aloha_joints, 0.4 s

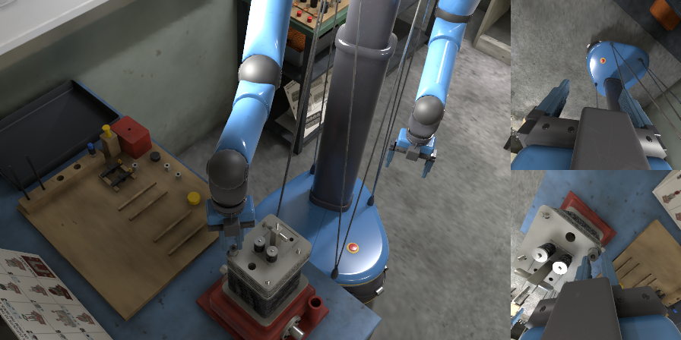R joints -9 39 65 2 -99 -18, 667 -112 1063, 9 5 -99, 47 -88 -1, 22. L joints 1 -44 123 0 -79 -1, 160 216 892, 0 0 -100, 0 -100 0, 94. Torso joints 836. Base. Camera 1204 125 2040, -59 -21 -78, -35 94 2
[0.017, -0.766, 2.140, 0.003, -1.372, -0.019, 1.00, -0.160, 0.682, 1.138, 0.040, -1.723, -0.321, 0.23, 0.836, 0.000, 0.000, 0.000]

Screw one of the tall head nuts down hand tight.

[0.001, -0.769, 2.142, 0.001, -1.369, -0.003, 1.00, -0.187, 0.782, 0.956, 0.033, -1.638, -0.293, 0.23, 0.836, 0.000, 0.000, 0.000]
